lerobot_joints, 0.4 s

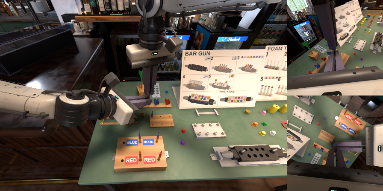R joints 125 7 -116 79 -51 79 37, 472 -12 1066, 0 1 -100, -39 92 1, 6. L joints 105 43 -118 133 20 -38 84, 466 -6 1021, 59 -63 -50, -73 -68 0, 7. Torso joints 377. Base. Camera 152 1 1350, 72 1 -69, 2 -100 0
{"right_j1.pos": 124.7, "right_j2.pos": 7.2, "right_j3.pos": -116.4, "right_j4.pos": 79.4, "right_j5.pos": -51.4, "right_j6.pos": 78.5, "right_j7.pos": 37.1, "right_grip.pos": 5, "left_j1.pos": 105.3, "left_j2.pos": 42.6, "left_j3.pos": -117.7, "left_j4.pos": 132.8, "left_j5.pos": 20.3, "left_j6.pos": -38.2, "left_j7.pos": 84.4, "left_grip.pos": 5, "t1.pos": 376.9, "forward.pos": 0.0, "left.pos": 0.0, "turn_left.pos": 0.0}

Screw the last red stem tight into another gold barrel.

{"right_j1.pos": 130.4, "right_j2.pos": 3.7, "right_j3.pos": -124.9, "right_j4.pos": 79.5, "right_j5.pos": -42.7, "right_j6.pos": 73.9, "right_j7.pos": 87.3, "right_grip.pos": 0, "left_j1.pos": 105.3, "left_j2.pos": 42.6, "left_j3.pos": -117.7, "left_j4.pos": 132.8, "left_j5.pos": 20.2, "left_j6.pos": -38.3, "left_j7.pos": 84.5, "left_grip.pos": 0, "t1.pos": 377.3, "forward.pos": 0.0, "left.pos": 0.0, "turn_left.pos": 0.0}
